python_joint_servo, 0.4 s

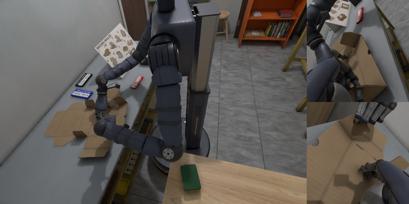R joints 31 9 -53 79 54 -61 -45, 463 75 773, 5 3 -100, 7 100 4, 96, tips 14 -15 121, 21 106 124, 1 113 125, -12 107 122, -28 105 102. L joints -6 42 -10 112 75 -69 -72, 381 219 822, 18 -7 -98, -7 99 -9, 0, tips 19 -36 105, 20 -50 107, 6 -44 68, -9 -40 60, -21 -39 54. Torso joints 745. Base. Camera 55 734 1583, 10 -67 -73, -99 -2 -12
right.servo_j([0.542, 0.159, -0.927, 1.376, 0.945, -1.058, -0.784])
right.gripper.move(0.096)
right.move_thumb(0.014, -0.015, 0.121)
right.move_index(0.021, 0.106, 0.124)
right.move_middle(0.001, 0.113, 0.125)
right.move_ring(-0.012, 0.107, 0.122)
right.move_little(-0.028, 0.105, 0.102)
left.servo_j([-0.103, 0.735, -0.179, 1.958, 1.312, -1.204, -1.263])
left.gripper.move(0.000)
left.move_thumb(0.019, -0.036, 0.105)
left.move_index(0.020, -0.050, 0.107)
left.move_middle(0.006, -0.044, 0.068)
left.move_ring(-0.009, -0.040, 0.060)
left.move_little(-0.021, -0.039, 0.054)
torso.move(0.745)
base.move(0.000, 0.000, 0.000)

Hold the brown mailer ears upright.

right.servo_j([0.550, 0.142, -0.940, 1.323, 0.935, -1.068, -0.787])
right.move_thumb(0.015, -0.017, 0.121)
right.move_index(0.021, 0.106, 0.125)
right.move_middle(0.003, 0.112, 0.127)
right.move_little(-0.029, 0.104, 0.102)
left.servo_j([0.064, 0.684, -0.250, 1.816, 1.307, -1.242, -1.281])
left.move_thumb(0.018, -0.044, 0.102)
left.move_index(0.021, -0.043, 0.102)
left.move_middle(0.006, -0.044, 0.063)
left.move_ring(-0.010, -0.041, 0.056)
left.move_little(-0.021, -0.040, 0.052)
torso.move(0.744)
base.move(0.000, 0.000, -0.001)
